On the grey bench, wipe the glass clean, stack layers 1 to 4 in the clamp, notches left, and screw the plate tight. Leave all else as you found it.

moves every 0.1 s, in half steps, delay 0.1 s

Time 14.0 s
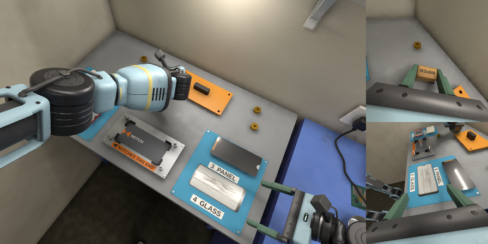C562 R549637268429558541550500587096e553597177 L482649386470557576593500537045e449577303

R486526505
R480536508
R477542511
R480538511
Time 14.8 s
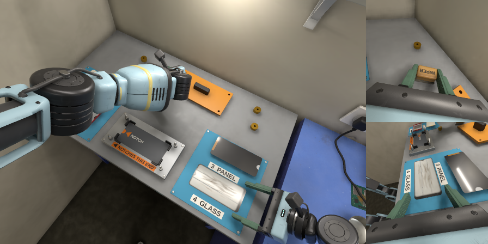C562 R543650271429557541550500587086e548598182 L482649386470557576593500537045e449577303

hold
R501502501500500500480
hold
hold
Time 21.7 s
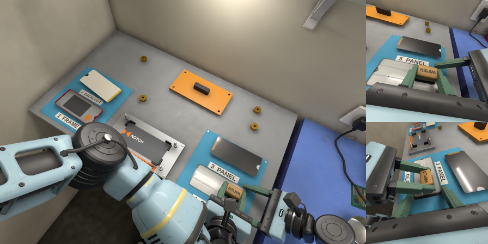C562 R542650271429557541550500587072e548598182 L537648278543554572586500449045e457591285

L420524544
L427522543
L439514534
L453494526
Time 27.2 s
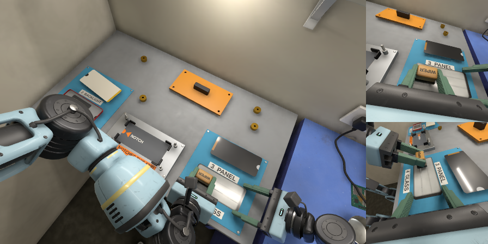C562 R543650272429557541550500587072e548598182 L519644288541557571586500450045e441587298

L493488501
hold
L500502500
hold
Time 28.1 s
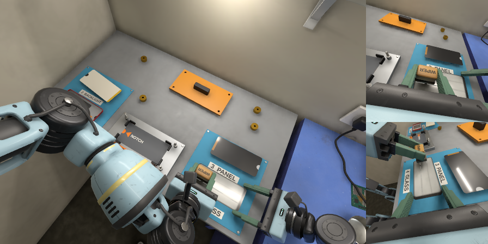C562 R543650272429557541550500587072e548598182 L520645289541557571587500450045e442587297

L520542500e521510482
L521532493
L524528485
L541528471
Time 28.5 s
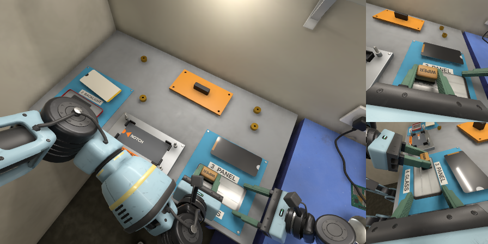C562 R543650271430558542551500586072e548598182 L525648289541554573587501451045e447588293

L560528458
L569528453
L566528453
L545528457
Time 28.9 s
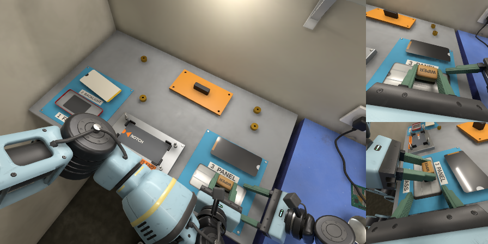C562 R543650271430557542551500586072e548598182 L539648281540554574587501451045e458590284

L520528464
L490528479
L465528495
L440528516
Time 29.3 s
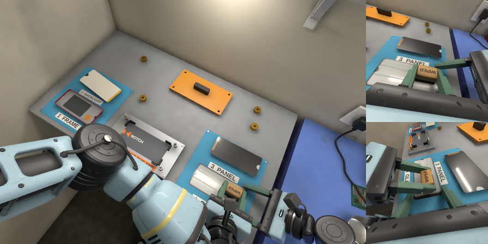C562 R543650271429557542550499586072e548598182 L539648278543554573586500449045e459591283

L420530536e440498544
L416530546
L424530546
L450530540
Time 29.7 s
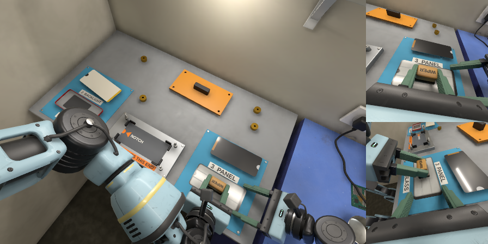C562 R542650271429557542551499586072e548598182 L525648285543554572586500449045e448590292

L477530534
L507530516
L533530496
L558528477
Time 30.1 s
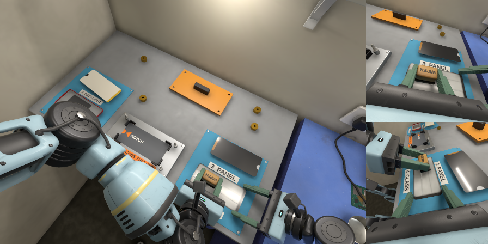C562 R542650271430558542551500586072e548598182 L526648287541554574587501451045e449589291

L568528461
L564528457
L553528460
L525528465
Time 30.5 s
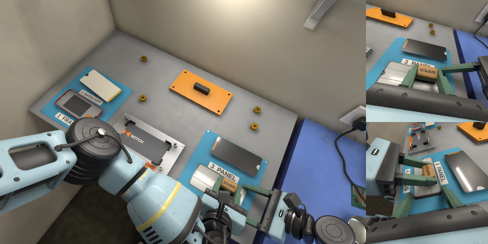C562 R542650271430558541551500586072e548598182 L539648280540554574587501451045e460591283

L493528473
L465528492
L439528515e456502535
L420528536
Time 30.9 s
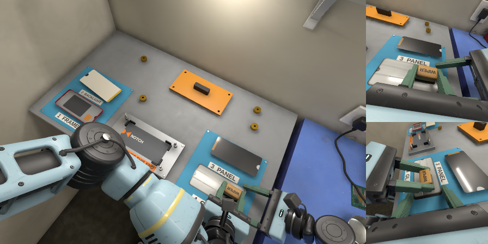C562 R542650271429557541550499587072e548598182 L536648278543554572586500449045e457591285

L417528544
L426526541
L439518534
L452496528
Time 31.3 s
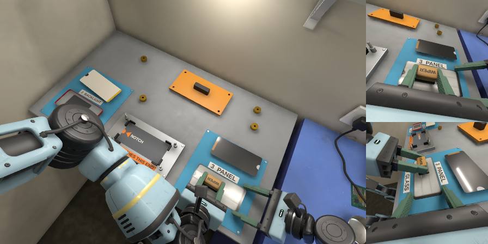C562 R542650271429557541550500587072e548598182 L522648286543555572586500449045e446589293

L464474521
L484462515
L491470506
L494488500
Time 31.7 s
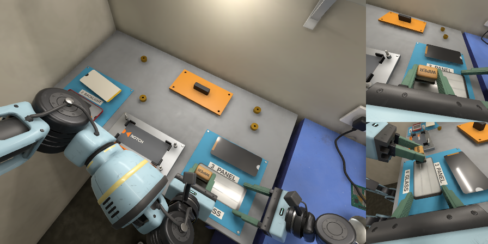C562 R543650272429557541550500587072e548598182 L518641289541557571587500450045e441586298

hold
hold
R499504499500500500516 L497490503
R499500499 L496478510499498501500
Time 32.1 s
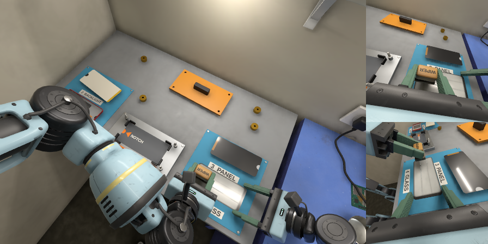C562 R543650272429557541550500587072e548598182 L518640289541557571587500450045e441586299

R499490499 L488482534496490501500
R499476499 L479496559493484501500e478480521
R497452500e513500485 L469506586493478501500e468476528
R497432500 L460506605491472503500
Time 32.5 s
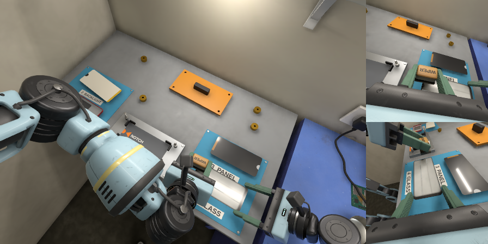C562 R543644272429557541550500586084e550598180 L514638301533560573592499460045e436581303

R499430499 L457508614493470504500
R499438499 L459506615494470503500
R500458500 L457508617494468503500
R500478500 L456506615497468503500
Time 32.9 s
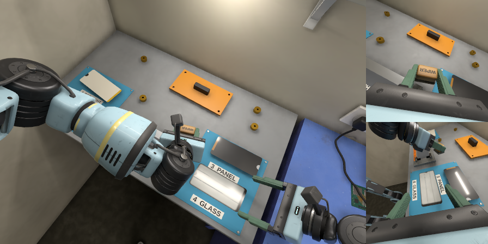C562 R543630272430558542551500586088e552598177 L504639326514564575598499482045e429576308

R499492501 L457506614500468503500
L459504615500468503500
R499500499 L459504615501470501500e504484510
L457504617504470501500e513486507
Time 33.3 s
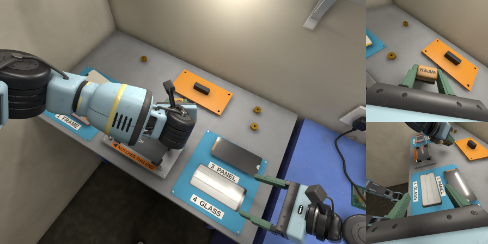C562 R543629272429557541550500586088e552598177 L495640351495564576600501506045e428573310

L456504615507468502500e523492503
L459502613507470502500
R500502500 L462504604507472502500
R500500500500498500500 L468502593507476502500
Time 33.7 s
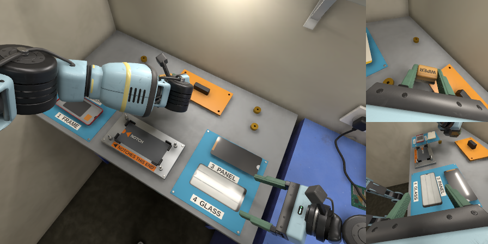C562 R543629272429557541550500586088e552598177 L485640378475560576595501531045e434572310

R500502500 L478508566507482502500
L488516539506490500500
L496520515
L500522503
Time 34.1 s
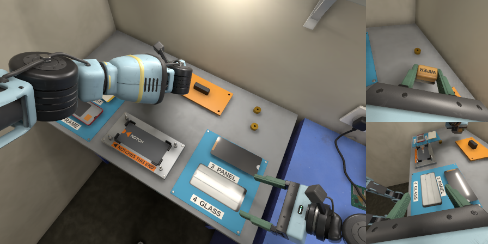C562 R543629272429557541550500587088e552598177 L482643386469557576593500537045e443574307

L501526499
L503530497
L501528499
L501522499499500501517
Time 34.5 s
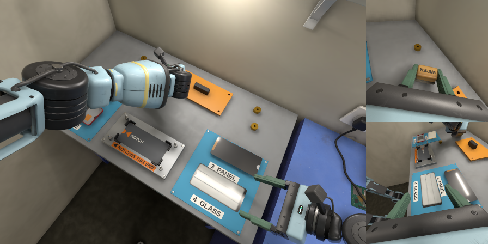C562 R543629272429557541550500587088e552598177 L482648386470557576593500537045e447576304

L500512500
L500504500500500500500
hold
hold
hold
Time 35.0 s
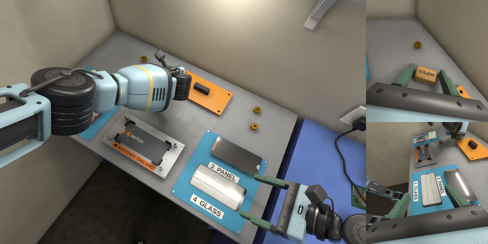C562 R543629272429557541550500587088e552598177 L482650386469557576593501537062e449577303

hold
hold
hold
L501498501
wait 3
L499484499
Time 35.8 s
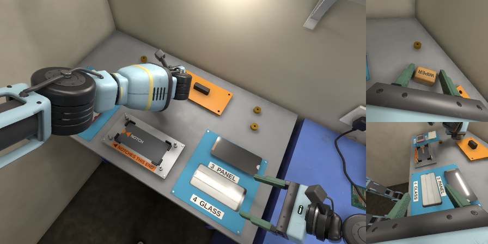C562 R543629272429557541550500587088e552598177 L482650386469557576593501537062e449577303

L496470499501496496532
L486464494502486482500
L475470485502474465500
L461482477502460448500
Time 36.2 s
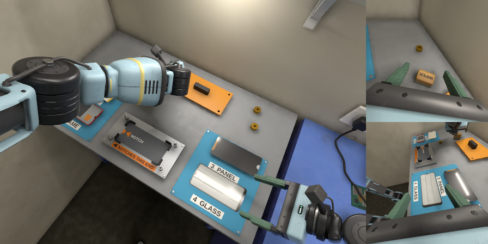C562 R543629272429557541550500587088e552598177 L479642384470562573585483549094e438574308

L454498470502450436500
L450506468502442434500
L450506468502438436500e425500500
L450506468501436438500e429498499
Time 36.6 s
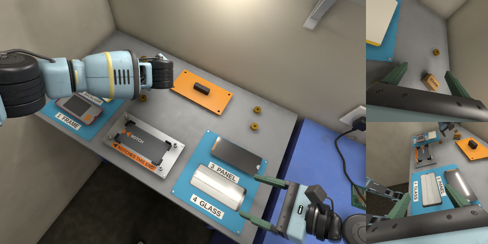C562 R543629272429557541550500587088e552598177 L468643377474574562540449576094e421574310

L450506468499434439500
L450506465499432442500
L450504465498430446500
L451504467497428448500
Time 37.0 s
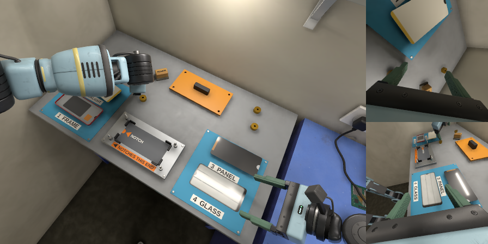C562 R543629272429557541550500587088e552598177 L458644370478583552483445582094e406575308

L451506467496426450500
L451506467494424453500
L450504468494422456500
L450504468494420459500e446484485
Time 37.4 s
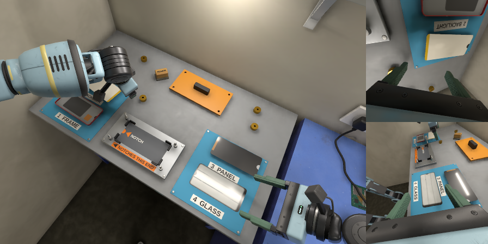C562 R543629272429557541550500587088e552598177 L448645363484591539426463556094e393574304

L450504465491420462500
L451504464489420466500
L451506464486418469500
L451504467486416472500
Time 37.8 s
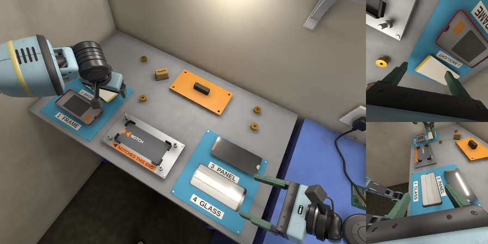C562 R543629272429557541550500587088e552598177 L437646355490597524401489503094e382571300

L450502465486414474500
L451502464485414479500
L451502467483416483500e461472485
L454502470483422486500
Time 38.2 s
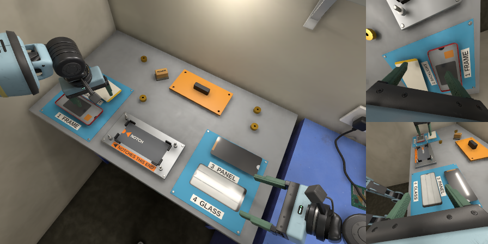C562 R543629272429557541550500587088e552598177 L427646348496599509418502443094e373566297

L459502473486430488500
L472502480489452494500
L486500488493474496500
L494500497496488499500
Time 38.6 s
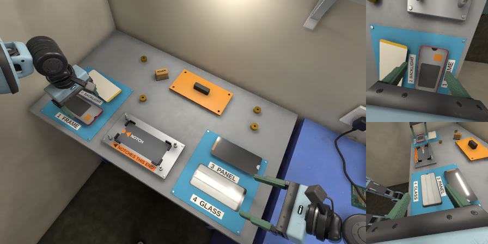C562 R543629272429557541550500587088e552598177 L421646343500600500445500416094e368562295

L497500500
L499502499
L499500499500500500500
hold
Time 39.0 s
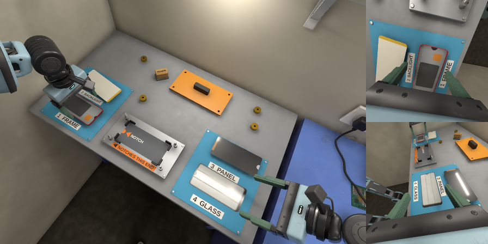C562 R543629272429557541550500587088e552598177 L420646343500600500446500416094e368562295

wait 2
Le499506496
Le500528483
Le502546473
Le506554469
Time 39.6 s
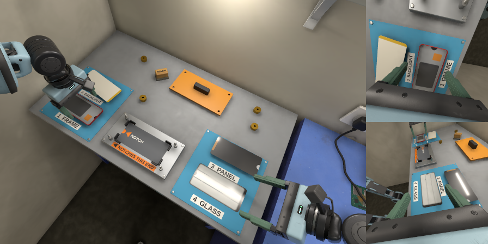C562 R543629272429557541550500587088e552598177 L421646343500600500446500416094e368567291

Le510554470
L500498503e515554469
L499500501501498501500e519554468
Le516542476
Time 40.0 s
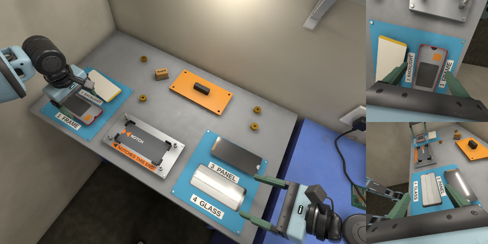C562 R543629272429557541550500587088e552598177 L420646343501600500446500416094e371579285

hold
hold
hold
hold
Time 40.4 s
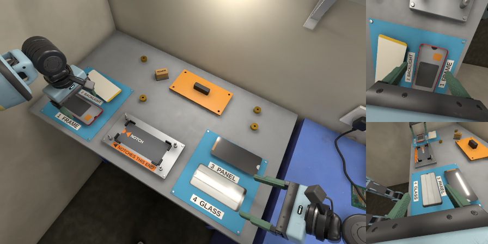C562 R543629272429557541550500587088e552598177 L420646343500600500447500415094e372581284

hold
L493492498
L487482498
L487482498
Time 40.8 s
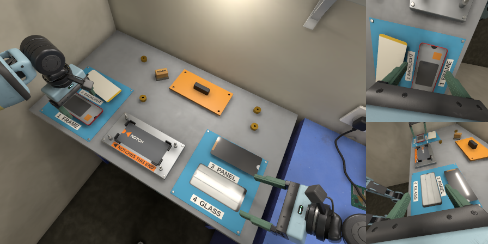C562 R543629272429557541550500587088e552598177 L419644343500600500447500415094e371580283

L492490497
L496494499
hold
hold
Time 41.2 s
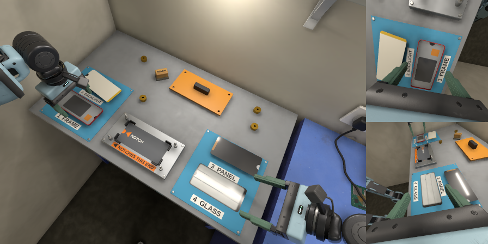C562 R543629272429557541550500587088e552598177 L418642343500600500447500415094e370579283

L500500500
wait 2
L500512500499502501490
L500526500
L501534499
L501534499499500501500
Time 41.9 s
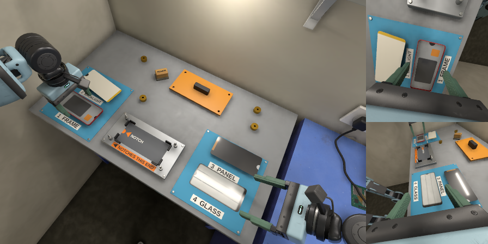C562 R543629272429557541550500587088e552598177 L418646343499600499446499416084e371581283

L500528500
L500520500
L500510500
hold
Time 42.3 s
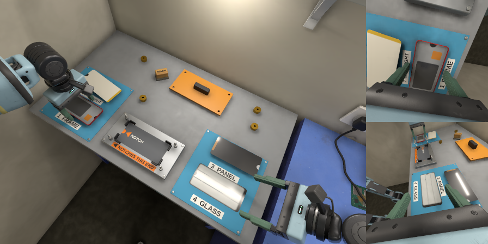C562 R543629272429557541550500587088e552598177 L418652342499600499446498416084e373582283

hold
L500500500501500501482
hold
hold
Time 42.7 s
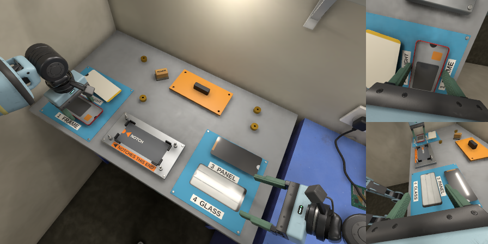C562 R543629272429557541550500587088e552598177 L418651343498600499446498416072e373582283

hold
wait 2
L500484500
L501466499500504500500
L509450494499518499500
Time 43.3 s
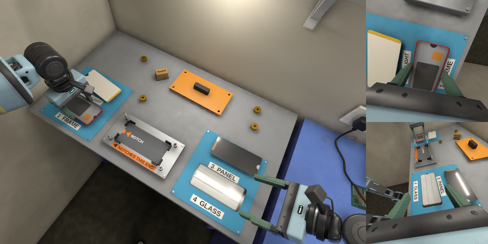C562 R543629272429557541550500587088e552598177 L418648343498600499445499416072e372581283

L520446489499534499500
L536460482500558500500
L546480475500580500500
L551492472499590499500
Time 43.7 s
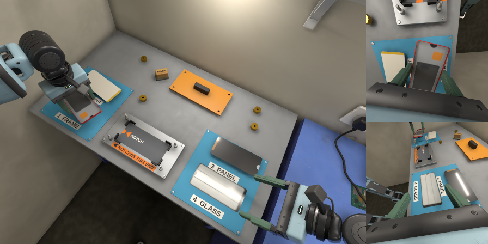C562 R543629272429557541550500587088e552598177 L426640338498600499412498453072e370576287

L553496471499590499500
L554498470500590497500
L554498470500592497500
L553496471500592500500
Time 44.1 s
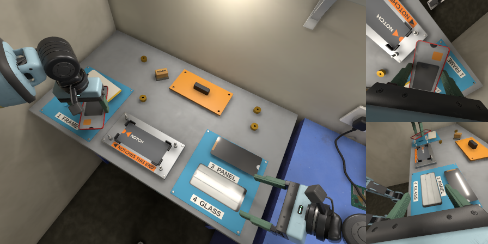C562 R543629272429557541550500587088e552598177 L438639332499600499402499519072e373573291

L553496471500592500500
L553496471500592497500
L553496471500592497500
L553496471501592499500
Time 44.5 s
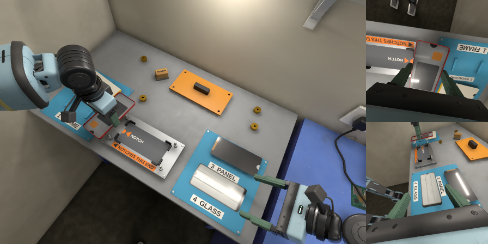C562 R543629272429557541550500587088e552598177 L448638326500600500430500572072e378574296

L554498470500592500500
L553498471500592500500
L553496471501592499500
L553496471501592499500
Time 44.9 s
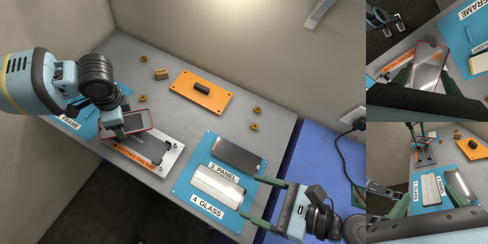C562 R543629272429557541550500587088e552598177 L460638319500600500500500600072e386576299

L550498471501588499500
L543504475501574499500
L533510482501556499500
L519514490500532500500
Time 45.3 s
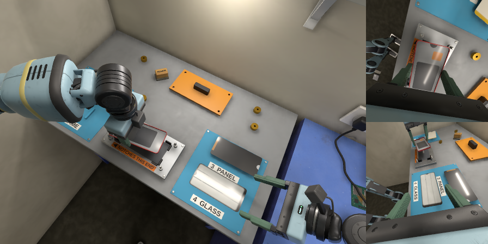C562 R543629272429557541550500587088e552598177 L468639315500600500545500589072e393578301

L506516497500512500500
L500512500
L500506500
hold
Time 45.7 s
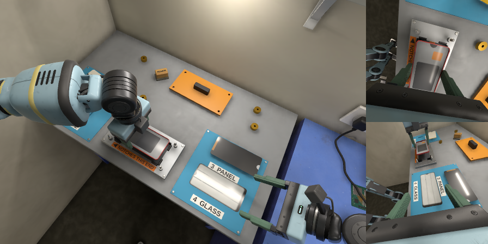C562 R543629272429557541550500587088e552598177 L469641314500600500550500587072e394579301

hold
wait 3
L499516501
L497532500
L497538500
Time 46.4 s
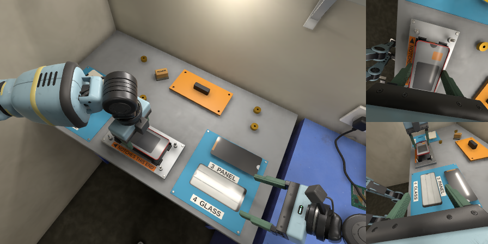C562 R543629272429557541550500587088e552598177 L469645314500600500550500587072e394580300

L500534500501502501500
L500528500
L501520499500500500510
L500510500
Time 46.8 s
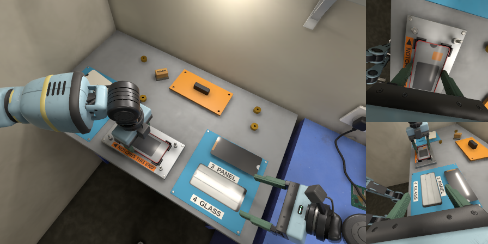C562 R543629272429557541550500587088e552598177 L469651314499600500551500586077e395583299

hold
hold
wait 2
L500486500
L497470503500500500512
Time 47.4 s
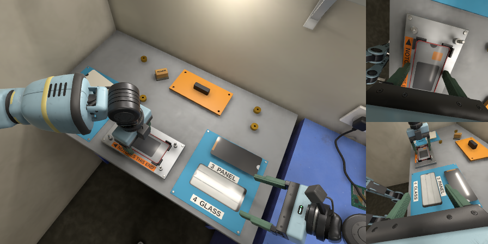C562 R543629272429557541550500587088e552598177 L469651314500600500551500586082e395582299

L488458517
L475458532500502500500
L457470556500506500500
L442486576500506500500
